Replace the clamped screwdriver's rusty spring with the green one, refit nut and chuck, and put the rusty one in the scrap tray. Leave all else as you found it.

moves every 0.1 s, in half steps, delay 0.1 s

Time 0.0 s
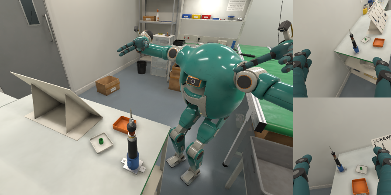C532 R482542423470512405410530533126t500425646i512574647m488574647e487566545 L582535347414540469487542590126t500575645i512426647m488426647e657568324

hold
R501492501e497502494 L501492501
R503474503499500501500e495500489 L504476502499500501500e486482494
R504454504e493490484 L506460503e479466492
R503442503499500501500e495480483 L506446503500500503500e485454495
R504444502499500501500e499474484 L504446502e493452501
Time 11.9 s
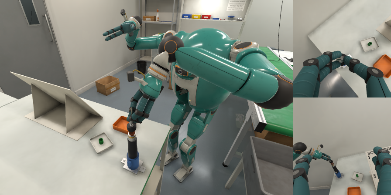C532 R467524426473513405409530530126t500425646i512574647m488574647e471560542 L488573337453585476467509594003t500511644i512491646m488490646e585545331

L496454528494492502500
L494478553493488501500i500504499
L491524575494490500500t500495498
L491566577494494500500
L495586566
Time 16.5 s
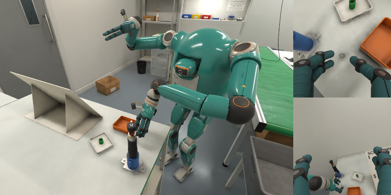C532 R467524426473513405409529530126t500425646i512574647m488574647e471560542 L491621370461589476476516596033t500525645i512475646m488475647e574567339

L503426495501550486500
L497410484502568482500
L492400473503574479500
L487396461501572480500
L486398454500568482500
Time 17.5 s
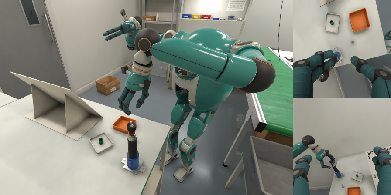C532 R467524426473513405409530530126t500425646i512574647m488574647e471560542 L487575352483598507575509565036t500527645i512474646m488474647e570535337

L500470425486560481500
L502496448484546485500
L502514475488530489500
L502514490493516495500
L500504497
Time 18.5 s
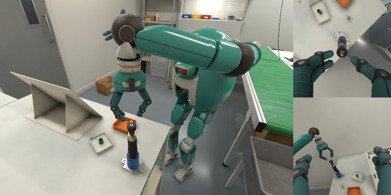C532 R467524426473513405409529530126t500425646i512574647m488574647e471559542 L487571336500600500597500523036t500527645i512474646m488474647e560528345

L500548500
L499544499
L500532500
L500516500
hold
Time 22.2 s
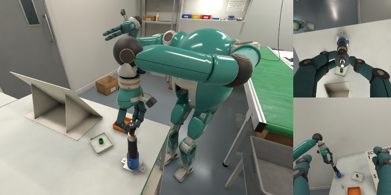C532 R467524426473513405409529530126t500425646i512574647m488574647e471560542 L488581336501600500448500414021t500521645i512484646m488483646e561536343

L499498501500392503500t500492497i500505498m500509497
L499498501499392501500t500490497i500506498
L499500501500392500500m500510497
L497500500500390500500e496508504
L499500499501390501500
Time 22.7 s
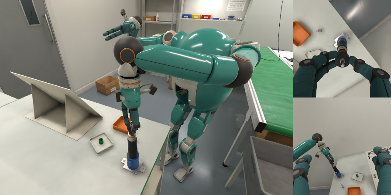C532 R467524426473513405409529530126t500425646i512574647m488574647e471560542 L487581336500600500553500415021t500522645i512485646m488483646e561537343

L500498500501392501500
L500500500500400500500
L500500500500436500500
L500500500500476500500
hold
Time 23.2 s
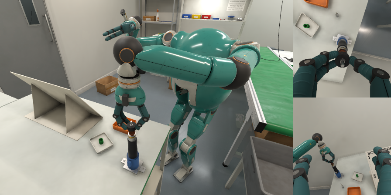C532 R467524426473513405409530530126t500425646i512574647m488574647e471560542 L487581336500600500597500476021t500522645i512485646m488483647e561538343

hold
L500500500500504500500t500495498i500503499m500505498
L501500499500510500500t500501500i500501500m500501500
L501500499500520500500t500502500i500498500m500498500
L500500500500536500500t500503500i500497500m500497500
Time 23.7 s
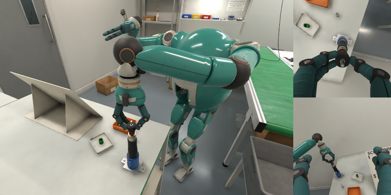C532 R467524426473513405409530530126t500425646i512574647m488574647e471560542 L487581336500600500596500473022t500523645i512484646m488482647e561538343

L500500500500566500500t500504500i500496500m500496500
L500498500500592500500t500505500i500493500m500493500
L500498500500606500500t500503500
L500500500499608499500t500500501i500495500
L500500500499608499500t500499500
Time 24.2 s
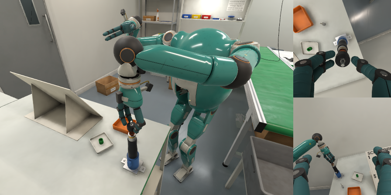C532 R467524426473513405409530530126t500425646i512574647m488574647e471560542 L487581336500600500553500415035t500528645i512477646m488475647e561537343

L500500500500610500500
L500500500500610500500
L500500500499608499500
L500500500499608499500
L500500500500608500500
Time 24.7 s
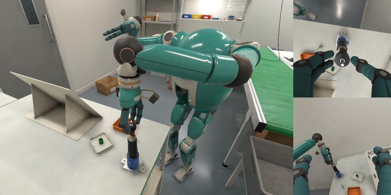C532 R467524426473513405409530530126t500425646i512574647m488574647e471560542 L487581336501600500456500410035t500527645i512475646m488474647e561536343

L500500500500608500500
L500500500500608500500
L500500500499610499500
L500500500499610499500
L500500500500608500500
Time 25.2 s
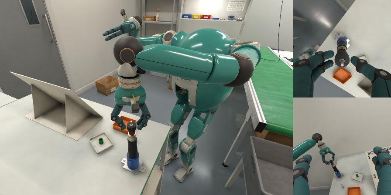C532 R467524426473513405409530530126t500425646i512574647m488574647e471560542 L487581336500600500401500490035t500527645i512475646m488474647e561535343

L500500500500608500500
L500500500500608500500
L500498500500608500500
L500498500499610499500
L500500500499610499500
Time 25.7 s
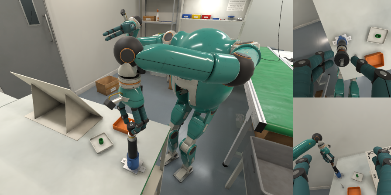C532 R467524426473513405409530530126t500425646i512574647m488574647e471560542 L487581336500600500438500578035t500527645i512475646m488474647e561535343

L500502500500608500500
L500500500500608500500
L500500500500608500500
L500500500499610499500
L500500500499608499500
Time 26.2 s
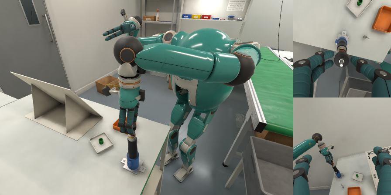C532 R467524426473513405409530530126t500425646i512574647m488574647e471560542 L487581336500600500534500594035t500527645i512475646m488474647e561534343

L500500500500608500500
L500500500501608499500
L500500500501602499500
L500500500500564500500
L500500500500524500500
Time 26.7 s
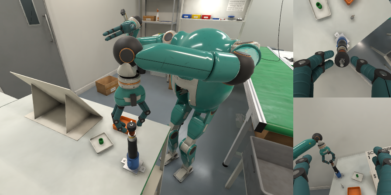C532 R467524426473513405409530530126t500425646i512574647m488574647e471560542 L487581336501600500596499527035t500527645i512475646m488474647e561534343

hold
hold
L500500500500496500500t500496500i500503500m500505499
Li500504500m500506499
L500500500499496501500t500496500
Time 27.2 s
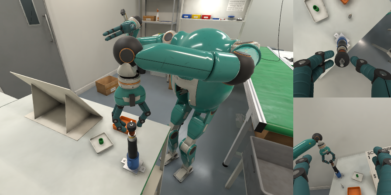C532 R467524426473513405409530530126t500425646i512574647m488574647e471560542 L487581336501600500597499524032t500525645i512476646m488476647e561534343

L500500500500494500500t500496500i500504500m500505500
L500500500500492500500t500498500i500504500m500504500
L500500500500490500500t500501500i500504500m500504500
L500500500500482500500i500504500m500499500
L500500500500468500500i500504500
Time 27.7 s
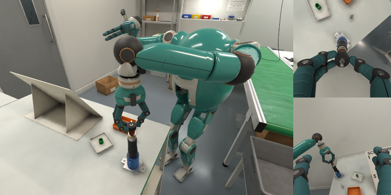C532 R467524426473513405409530530126t500425646i512574647m488574647e471560542 L487581336500600500595500531025t500523645i512482646m488481647e561534343

L500500500500436500500i500504500
L500500500500408500500t500498500i500501500m500502500
L501500499500394500500t500493498i500503498m500506498
L503500497500392500500t500489496i500506497m500510497e500508500
L503500497500392500500t500489496i500507497m500510497
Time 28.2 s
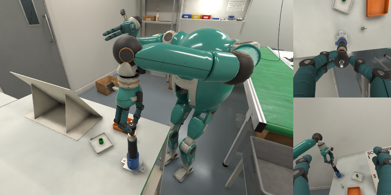C532 R466524426473513405409530530126t500425646i512574647m488574647e471560542 L487581336500600500550500587022t500522645i512484646m488480646e561534343

L503500497500392500500i500508497m500510497
L503500500500390500500
L503498500500390500500
L504498502500392500500
L504498502500392500500
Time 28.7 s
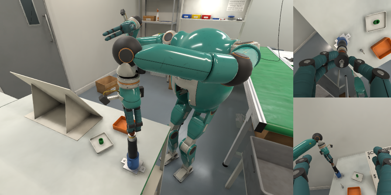C532 R466524426473513405409530530126t500425646i512574647m488574647e471560542 L487581335501600500453500588021t500521644i512485646m488481646e561535343

L503500503501392501500
L503500503501392501500
L504498504500392500500
L501498504500392500500
L500500506500392500500
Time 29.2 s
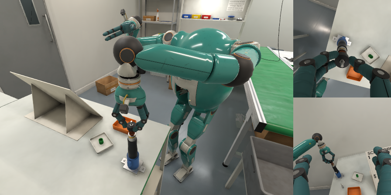C532 R467524426473513405409530530126t500425646i512574647m488574647e471560542 L487581335501600500400501508021t500521645i512485645m488482646e561535343

L500500506501392501500
L500498506501392501500
L498498504501392501500
L497500505500392500500
L497500505500392500500
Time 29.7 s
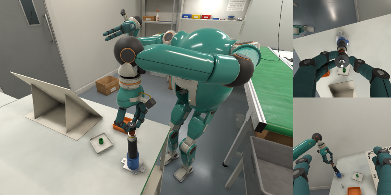C532 R467524426473513405409530530126t500425646i512574647m488574647e471560542 L488581335500600500440500420021t500521645i512485645m488482646e561535343

L496498504501392501500
L497500503501392501500e497510503
L496500501500392500500
L496500501500392500500
L496500501499392501500
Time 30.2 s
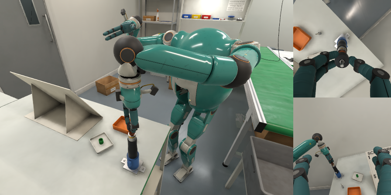C532 R467524426473513405409529530126t500425646i512574647m488574647e471559542 L488581336501600500536500407021t500521645i512485645m488482646e561537343

L497500500499392501500
L496500498500392503500
L496500498501398501500
L497500497500436500500
L499500499500476500500
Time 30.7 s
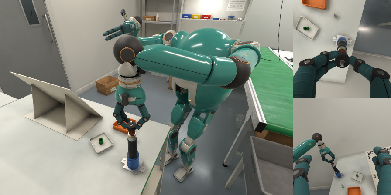C532 R467524426473513405409530530126t500425646i512574647m488574647e471560542 L488581336501600501597499474021t500521645i512485645m488482646e561537343

hold
hold
L500500497499504501500t500492498i500505499m500506499
L500500497499510501500t500497499i500502499m500502499
L500500497500522500500t500501500i500499500m500499500
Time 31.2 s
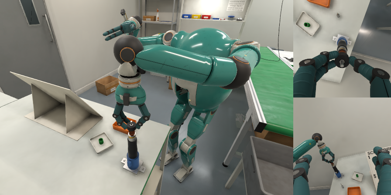C532 R467524426473513405409530530126t500425646i512574647m488574647e471560542 L488580336500600500597500477021t500521645i512485646m488481646e561537343

L499500499500538500500t500502500i500498500m500498500
L499500499500566500500t500504500i500497500m500497500
L499500499499594499500i500497500m500496500
L500500500499606499500t500503500m500497500
L500500500500608500500t500500499
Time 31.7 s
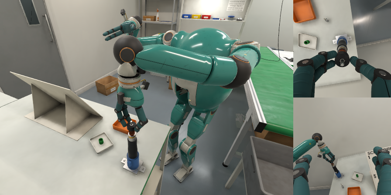C532 R467524426473513405409530530126t500425646i512574647m488574647e471560542 L487581336500600500569499427029t500525645i512481646m488478646e561537343

L500500500500610500500t500499500
L500498500500610500500t500499500i500496500m500498500
L500498500499608499500t500500501i500495501
L500500500499608499500t500501501
L500502500500608500500
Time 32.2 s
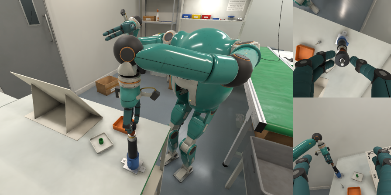C532 R467524426473513405409529530126t500425646i512574647m488574647e471559542 L487580336500600500475500403032t500525645i512477646m488475646e561536343

L500500500500608500500i500498500
L500500500500608500500
L500500500499610499500
L500500500499610499500
L500500500500608500500
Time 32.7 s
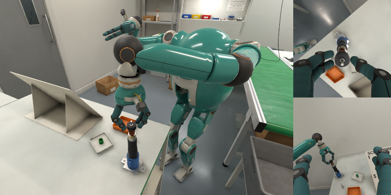C532 R467524426473513405409530530126t500425646i512574647m488574647e471559542 L487580336500600500402500480034t500526646i512475647m488475646e561535343

L500500500500608500500
L500500500500608500500
L499500501499608499500
L500500500499610499500
L500500500500610500500
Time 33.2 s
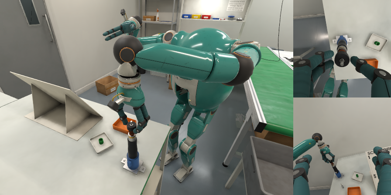C532 R467524426473513405409530530126t500425646i512574647m488574647e471559542 L487581336501600500423501564034t500526646i512475647m488475646e561534343

L500500500500608500500
L500500500500608500500
L500500500500610500500
L500500500499610499500
L500500500499608499500
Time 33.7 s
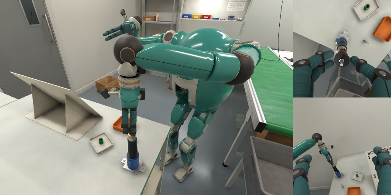C532 R467524426473513405409530530126t500425646i512574647m488574647e471559542 L487581336500600500514500599034t500526646i512475647m488475646e561534343

L500500500500608500500
L500500500500608500500
L500500500500608500500
L500500500500602497500
L500500500499564499500
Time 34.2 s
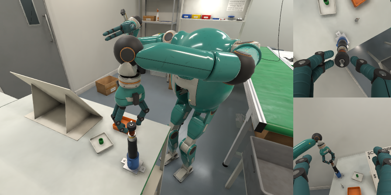C532 R467524426473513405409530530126t500425646i512574647m488574647e471559542 L487581336501600500594499533034t500526646i512475647m488475646e561533343

L500500500500524500500
hold
hold
L500500500500496500500t500496500i500504500m500504500
Lt500495500i500505500
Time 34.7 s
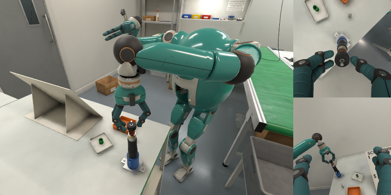C532 R467524426473513405409530530126t500425646i512574647m488574647e471559542 L487581336500600500597500523034t500526646i512475647m488475646e561533343

L499500501500496500500t500495500m500505500
L500500500500494500500t500495500i500505500m500505500
L500500500500492500500t500500499i500505500m500505500
L500500500500490500500i500505500m500505500
L499500501500482500500t500501500i500505500m500499500
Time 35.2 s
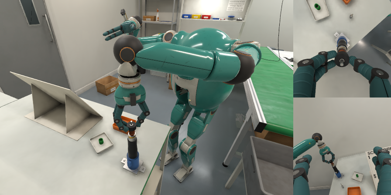C532 R467524426473513405409529530126t500425646i512574647m488574647e471559542 L487580336500600500596500529024t500522646i512482647m488480647e561533343

L500500500500468500500t500497499i500501499m500502499
L500500500500436500500t500492498i500503498m500505498e499508499
L501500499500408500500t500488496i500505497m500509497
L500500500500396500500t500491497i500505498m500507498
L500498500500392500500m500507498
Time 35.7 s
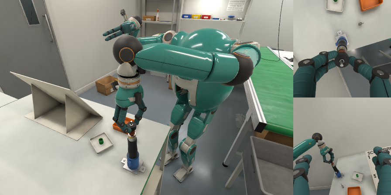C532 R467524426473513405409530530126t500425646i512574647m488574647e471560542 L487581336501600500559500581021t500521645i512483646m488481646e561534343

L500500500501390501500t500493498
L501500499501390501500t500492498
L503498500500392500500t500491497i500506498m500508497
L501500501500392500500t500490497i500507498
L501500501500392500500t500489496m500509497
